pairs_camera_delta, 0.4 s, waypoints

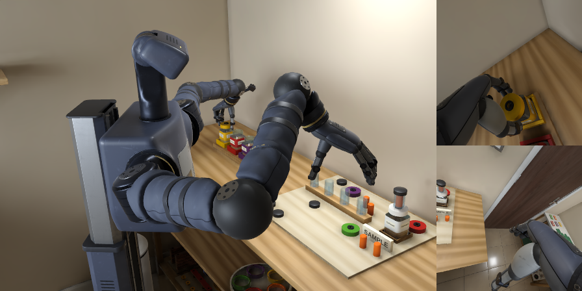R 263 64 1021, 5 92 39, 99 0 -13, 96, tips 15 -12 123, 21 106 124, 4 106 125, -13 107 122, -28 104 102. L 36 -95 2139, 6 92 39, 61 28 -74, 62, tips 15 -8 124, 24 -85 126, 6 -85 125, -10 -40 64, -22 -39 59. Base. Camera 857, -5 -92 -39

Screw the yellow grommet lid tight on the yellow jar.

R: position x=+0 y=+0 z=+0 | L: position x=+0 y=-2 z=-1 rotation rx=-0.4 ry=-4.5 rz=-1.9 grip=+1 thumb thumb_x=-1 thumb_y=+0 thumb_z=+0 index index_x=+0 index_y=-1 index_z=+0 middle middle_x=+0 middle_y=+0 middle_z=+0 ring ring_x=+0 ring_y=+0 ring_z=+1 little little_x=+1 little_y=+0 little_z=-1 | base forward=+0 left=+0 turn_left=+0.0
